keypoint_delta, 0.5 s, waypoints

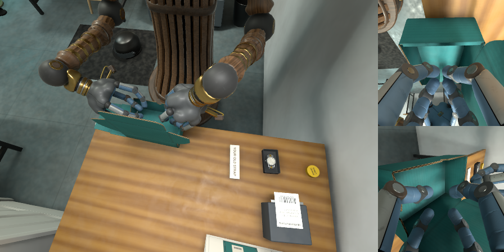R -215 627 326, 78 60 -18, 25 -57 -79, 45, tips 0 -32 179, 33 0 179, 0 32 179, -32 0 179. L -87 603 292, -52 85 10, 42 35 -84, 14, tips 0 17 179, 17 0 179, 0 -17 179, -17 0 179. Base. Camera 1531, -3 92 39, 100 4 0

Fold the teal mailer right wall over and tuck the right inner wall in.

R399486582445538460470523471t500500500i500500500m500500500r500500500 L434503510575523487570537488i500500500m500500500r500500500 B500500500
